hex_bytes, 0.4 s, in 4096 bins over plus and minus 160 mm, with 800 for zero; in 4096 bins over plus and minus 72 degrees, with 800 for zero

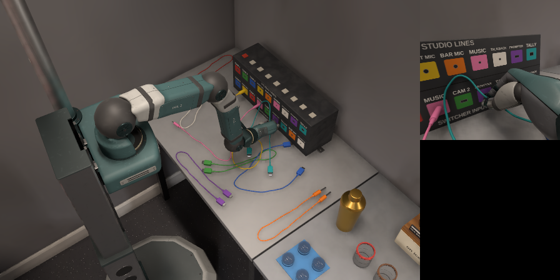R 167 1448 1228, 25 56 79, 96 -26 -11, 0, tips 15 41 125, 17 51 125, 6 44 74. Base. Camera 1497, -5 78 62, 100 6 0

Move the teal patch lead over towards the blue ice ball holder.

8207FF7F68027F67F2FFF8078417E18077BB7E58008007DE800800800
